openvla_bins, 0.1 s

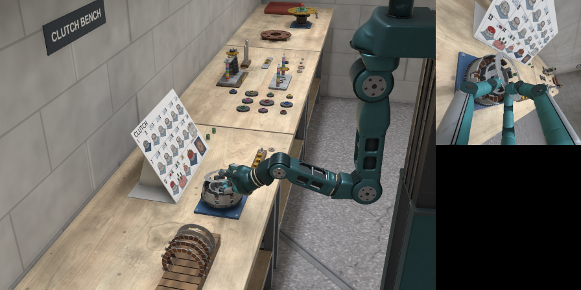R 39 113 1739, -44 1 90, 64 -70 32, 12, tips 0 -21 152, 2 1 144, -18 10 153. Base. Camera 1905, -2 -88 -47

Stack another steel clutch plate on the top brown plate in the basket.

128 128 128 128 128 128 26 128 128 128 128 128 128 128 128 128 128 128 128
